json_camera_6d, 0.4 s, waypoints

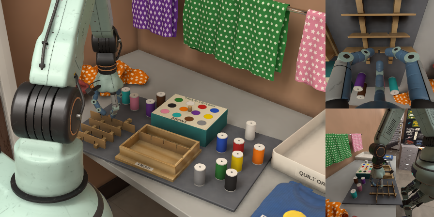R -174 10 1487, 0 86 51, -46 -45 76, 26, tips 0 -21 146, 18 10 147, -18 10 147. Base. Camera 1603, 0 -86 -50
{"arm": {"position": [-0.174, 0.010, 1.487], "rotation": [-0.885, 0.239, -0.399, -0.465, -0.450, 0.762], "gripper": 0.026, "thumb": [0.000, -0.021, 0.146], "index": [0.018, 0.010, 0.147], "middle": [-0.018, 0.010, 0.147]}, "base": [0.000, 0.000, 0.000]}

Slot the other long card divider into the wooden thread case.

{"arm": {"position": [-0.172, 0.032, 1.500], "rotation": [-0.880, 0.244, -0.408, -0.475, -0.448, 0.757], "gripper": 0.018, "thumb": [0.000, -0.017, 0.146], "index": [0.014, 0.008, 0.147], "middle": [-0.014, 0.008, 0.147]}, "base": [0.000, 0.000, 0.000]}
